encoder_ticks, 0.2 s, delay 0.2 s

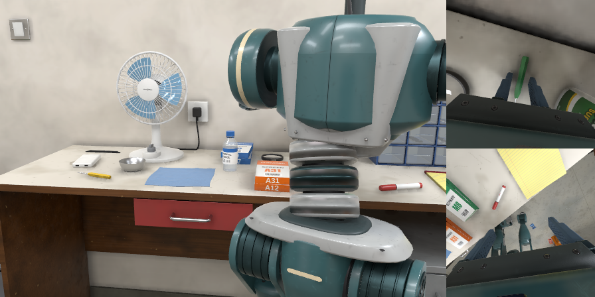R joints 92 43 -63 114 -76 115 -105, 379 -172 395, 0 0 -100, 0 -100 0, 110. L joints 71 31 -76 49 70 -71 44, 647 303 122, 22 1 -97, 43 -90 9, 34. Torso joints 372. Base. Camera -768 -209 469, 82 52 -22, 54 -84 1
3099,2535,1328,3343,1183,3356,848,110,2856,2399,1187,2608,2848,1245,2553,34,372,0,0,2048

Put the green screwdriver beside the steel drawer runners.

3099,2535,1329,3343,1184,3357,848,110,2857,2402,1187,2615,2847,1240,2558,28,371,0,0,2048
